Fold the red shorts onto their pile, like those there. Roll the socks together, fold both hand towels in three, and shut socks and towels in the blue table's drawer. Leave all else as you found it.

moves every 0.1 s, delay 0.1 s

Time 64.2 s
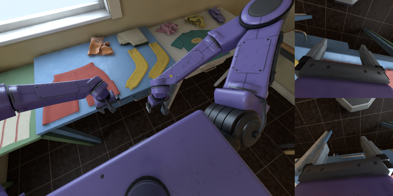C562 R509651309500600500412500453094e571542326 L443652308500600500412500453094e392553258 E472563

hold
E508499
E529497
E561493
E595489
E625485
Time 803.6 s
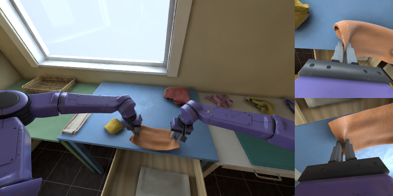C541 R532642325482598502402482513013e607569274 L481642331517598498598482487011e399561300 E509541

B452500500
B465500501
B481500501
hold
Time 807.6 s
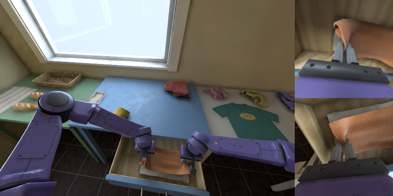C541 R546669303493600501401493514013e616577265 L495669310507600499599493486011e420569310 E509541

R500502500 L500502500
R500505499 L499505499
R500509499 L499509499
R500513499 L499513499
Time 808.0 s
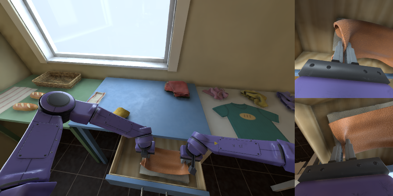C541 R546670303493600501401493514013e616578266 L495670310507600499599493486011e421570310 E509541

R500516499 L500516499
R499518499 L500518499
R499518498 L500518498
R499518498 L499518498
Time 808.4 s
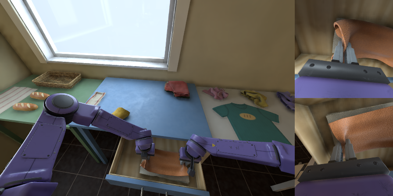C541 R546675303493600501401493514013e615580267 L495675310507600499599493486011e422573311 E509541

R500517497 L499518496
R500516496 L499516496
R500513496 L500513496
R500510496 L500510497
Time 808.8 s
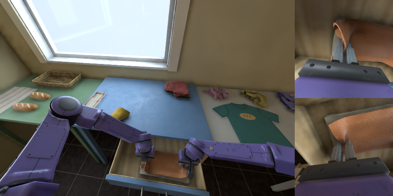C541 R546681302493600501401493514013e614583268 L495681309507600499599493486011e423576312 E509541

L500506498
hold
R499501500
hold
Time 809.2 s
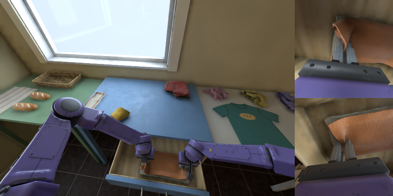C541 R546682301493600501401493514013e614583268 L495682308507600499599493486011e424577312 E509541

hold
hold
R501499500500500500510 L499499500500500500510
R502499499500500500515 L498499500500500500517
R505498499500500499500 L496498501500500501500
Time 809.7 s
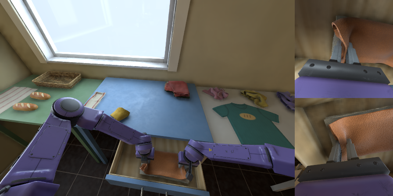C541 R546682301493600501401493514028e614583268 L495682308507600499599493486028e424577312 E509541

R506498499500500498510 L494498501501500502512
R507497499500500497500 L492497501501500503500
R508496499500500497504 L491496501501500503508
R507495499499500497500 L491495501500500503500
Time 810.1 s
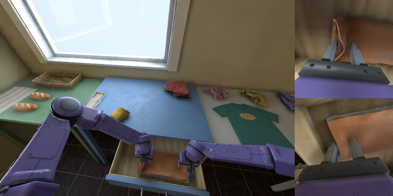C541 R548681301495600501401495514042e614582268 L493682309505600500599495486048e423576311 E509541

R506493499499500497500 L491493501500500503500
R504490499499500497500 L493490501500500503500
R503486499500500497500 L494486501500500503500
R502480499 L496480501
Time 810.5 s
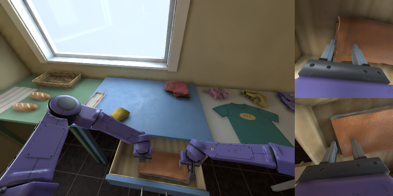C541 R550679301498600500401498514042e614580267 L491679309502600500599498486048e422573311 E509541

R501474500e504488494 L497474500
R500467500500500499500e505488492 L499467500500500501500
R499461500 L499461500
R500457500 L500456500
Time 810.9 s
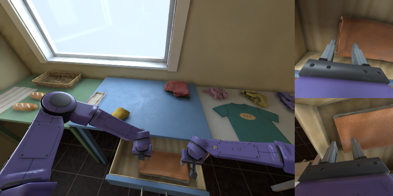C541 R550671301500600501401500514042e616576265 L490671309501600500599499486048e420567310 E509541

R500455500 L500455500
R500457500 L500457500
R500462500 L500462499
R499470500 L500470500
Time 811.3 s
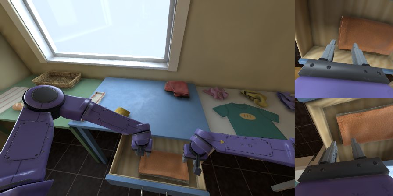C541 R550657301500600501401500514042e618569261 L490657309500600500599500486048e416560307 E509541

R500478500 L500478500
R500487500 L500487500
R500493500
hold
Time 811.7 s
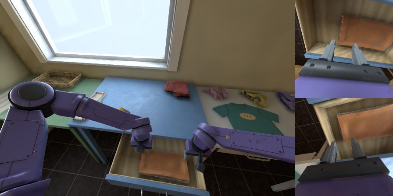C541 R550650301500600501401500514042e618567260 L490650309500600500599500486048e415557306 E509541

hold
hold
L497494504500501500504
L494488508500502500509
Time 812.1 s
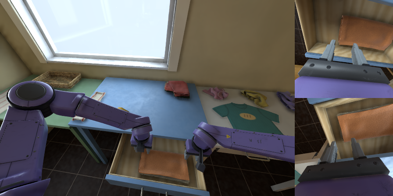C541 R550649301500600500401500514042e618567260 L490649309500600500599500486052e415557305 E509541

L490478515500504500500
L486472521500505500506
L482469527500506500500
L479471531500507500504
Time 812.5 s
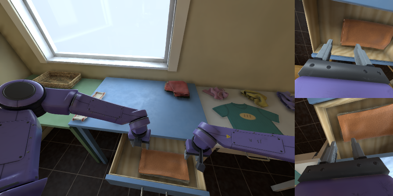C541 R550649301500600500401500514042e618567260 L486641315500600500598500481063e410553302 E509541

L477479534500509500500
L475488536500511500505
L474495538500513500500
L473499539500514500504
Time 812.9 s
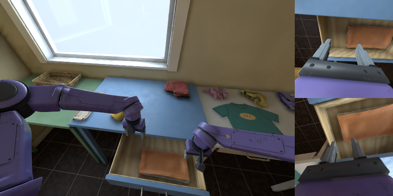C541 R550649301500600500401500514042e618567260 L478636326501600500596499471072e404552299 E509541

L472500540501514500500
L472500540501514500504
L471500540501515501500
L471500541500515501504
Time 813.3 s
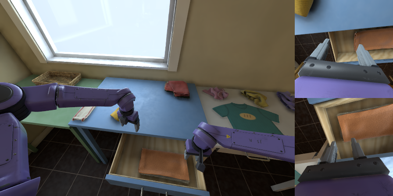C541 R550649301500600500401500514042e618567260 L469636339501600500590499456080e401554298 E509541

L470500543500515500500
L469500544500514500504
L468500545501514500500
L468500545501514500504
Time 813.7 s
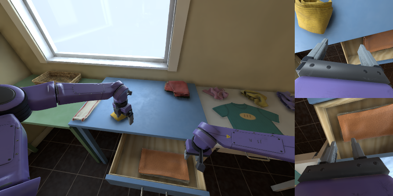C541 R550649301500600500401500514042e618567260 L460636353501600500582499442088e401555299 E509541

L469500544501514500500
L471500541500513500500
L475500534500511500500
L481500526500508501500
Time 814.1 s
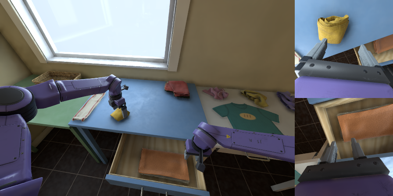C541 R550649301500600500401500514042e618567260 L450636366501600499572499431092e403558301 E509541

L488500516
L494500508501502500500
hold
hold
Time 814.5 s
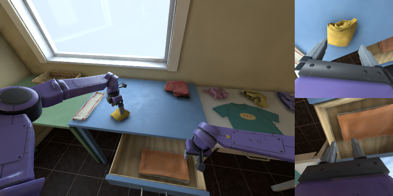C541 R550649301500600500401500514042e618567260 L447636370500600500569500428092e404559302 E509541

hold
L498502501
L496505502500501500500
L494510503
